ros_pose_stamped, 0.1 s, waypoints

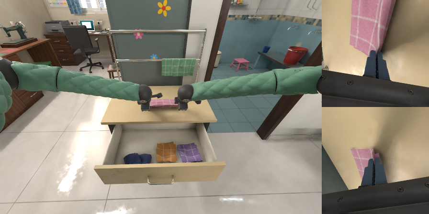R 812 -122 829, 56 2 -83, -83 -2 -56, 2. L 806 91 829, 56 2 -83, -83 -3 -56, 2. Base. Head 0 39. Camera 150 0 1362, 77 0 -64, 0 -100 0
right_pose: {position: {x: 0.8118, y: -0.1222, z: 0.8295}, orientation: {x: -0.686, y: 0.666, z: -0.204, w: 0.212}}
right_gripper: {position: 0.0023}
left_pose: {position: {x: 0.8060, y: 0.0912, z: 0.8293}, orientation: {x: -0.687, y: 0.664, z: -0.205, w: 0.212}}
left_gripper: {position: 0.0021}
base: {forward: 0.0000, left: 0.0000, turn_left: 0.000}
head: {pan: 0.002, tilt: 0.680}

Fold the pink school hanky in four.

right_pose: {position: {x: 0.7966, y: -0.1226, z: 0.8239}, orientation: {x: -0.684, y: 0.664, z: -0.209, w: 0.218}}
right_gripper: {position: 0.0046}
left_pose: {position: {x: 0.7908, y: 0.0909, z: 0.8237}, orientation: {x: -0.685, y: 0.663, z: -0.210, w: 0.218}}
left_gripper: {position: 0.0000}
base: {forward: -0.0001, left: 0.0001, turn_left: 0.000}
